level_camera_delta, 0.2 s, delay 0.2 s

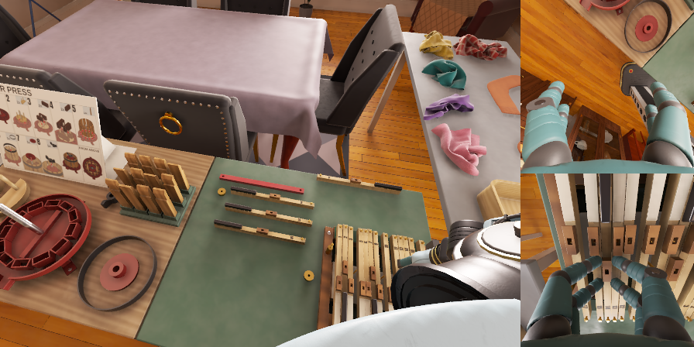R 381 665 180, 0 100 -1, -98 0 22, 12, tips 18 -14 130, 19 14 130, -19 12 130, -19 -13 130. L -489 358 19, 0 100 0, 91 0 41, 112, tips 19 66 131, 19 -66 131, -19 -66 131, -19 66 131. Base. Camera 729, 0 79 61, 100 0 0

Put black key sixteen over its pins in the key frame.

R496476502500501500503t500498500i500502500m500504501r500497501 L501500500 B500500500
